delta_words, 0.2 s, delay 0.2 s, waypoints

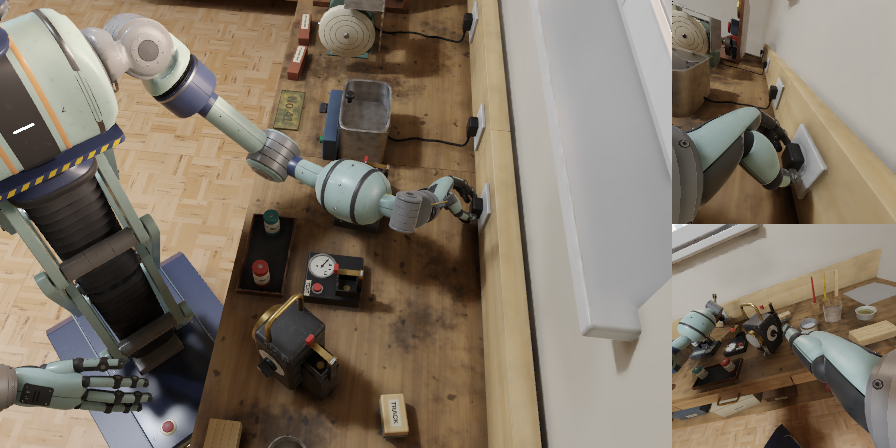R -362 881 344, 24 66 71, 90 12 -41, 28, tips 55 104 74, 26 141 100, 4 153 102, -18 145 98. L 318 977 729, 77 64 -2, -3 -1 -100, 36, tips 15 -23 124, 25 -75 126, 7 -73 125, -10 -43 56. Camera 1918, 2 82 57, 100 -3 0

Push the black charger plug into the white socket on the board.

R right 0 ccw 1 close 1t500500500i501503497m499499501r500500500 L left 6 up 4 ccw 1 open 11t500508501i499495499m500493500r500503508
